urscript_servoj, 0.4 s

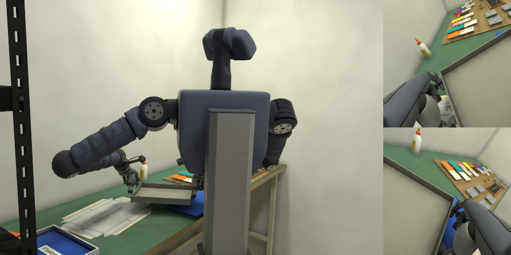R joints 48 14 -98 117 8 -101 113, 356 45 62, 3 16 -99, 98 -18 0, 40, tips 15 9 115, 15 85 116, 6 43 75, -10 40 66, -22 39 60. L joints -19 59 -4 119 49 -46 20, 407 315 65, -3 -16 -99, -98 21 -1, 40, tips 15 -9 115, 15 -84 116, 6 -43 75, -10 -40 67, -22 -39 60. Torso joints 827. Base. Camera -983 212 583, 98 -11 -15, -11 -99 3
servoj([0.8361, 0.2452, -1.7131, 2.0456, 0.1335, -1.7568, 1.9795]) # right
rq_move(150) # right
set_thumb([0.015, 0.009, 0.115]) # right
set_index([0.015, 0.085, 0.116]) # right
set_middle([0.006, 0.043, 0.075]) # right
set_ring([-0.010, 0.040, 0.066]) # right
set_little([-0.022, 0.039, 0.060]) # right
servoj([-0.3366, 1.0371, -0.0766, 2.0797, 0.8616, -0.7947, 0.3422]) # left
rq_move(150) # left
set_thumb([0.015, -0.009, 0.115]) # left
set_index([0.015, -0.084, 0.116]) # left
set_middle([0.006, -0.043, 0.075]) # left
set_ring([-0.010, -0.040, 0.067]) # left
set_little([-0.022, -0.039, 0.060]) # left
set_torso([0.827])
set_base([0.000, 0.000, 0.0000])

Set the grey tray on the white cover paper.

servoj([0.8365, 0.2401, -1.7110, 2.0444, 0.1332, -1.7573, 1.9806]) # right
rq_move(149) # right
set_thumb([0.020, 0.008, 0.115]) # right
set_index([0.016, 0.084, 0.117]) # right
set_ring([-0.010, 0.040, 0.067]) # right
set_little([-0.021, 0.039, 0.060]) # right
servoj([-0.3340, 1.0330, -0.0796, 2.0831, 0.8586, -0.7976, 0.3476]) # left
set_thumb([0.020, -0.009, 0.116]) # left
set_little([-0.021, -0.039, 0.060]) # left
set_base([0.004, 0.000, 0.0079])
